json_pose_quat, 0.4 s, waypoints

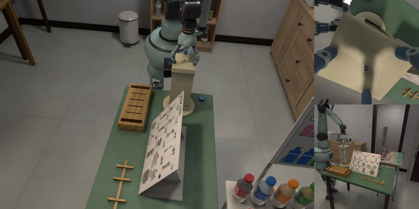R 327 -30 340, -1 1 -100, 94 -34 -1, 96, tips 0 -57 147, 48 28 147, -48 28 146. Base. Camera 1279 -392 1041, -68 16 -72, 21 98 3
{"arm": {"position": [0.327, -0.030, 0.340], "rotation": [0.006, -0.819, -0.574, 0.000], "gripper": 0.096, "thumb": [0.000, -0.057, 0.147], "index": [0.048, 0.028, 0.147], "middle": [-0.048, 0.028, 0.146]}, "base": [0.000, 0.000, 0.000]}

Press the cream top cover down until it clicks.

{"arm": {"position": [0.326, -0.030, 0.329], "rotation": [0.007, -0.819, -0.574, 0.001], "gripper": 0.073, "thumb": [0.000, -0.056, 0.147], "middle": [-0.048, 0.027, 0.147]}}
